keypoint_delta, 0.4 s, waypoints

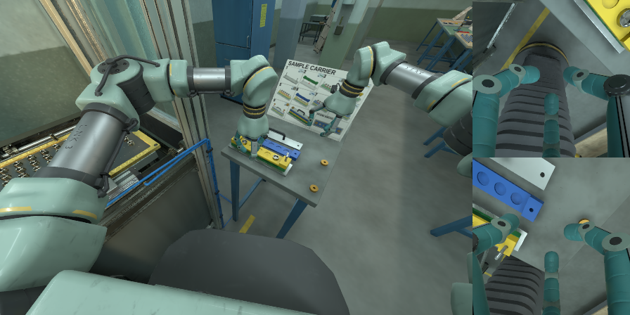R 330 373 493, -12 99 8, 79 14 -60, 48, tips 0 -47 147, 21 12 146, -21 13 146. L 49 382 380, 1 100 1, 83 -1 56, 31, tips 0 24 146, 21 -11 146, -20 -11 146. Base. Head 8 47. Camera 532, 0 74 68, 100 0 0

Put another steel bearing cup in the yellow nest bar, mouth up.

R500500500504500497497499502t500500500i500500500m500500500 L342484415487501504510500491t500500500i499500500m500500500 B500500500 E499500
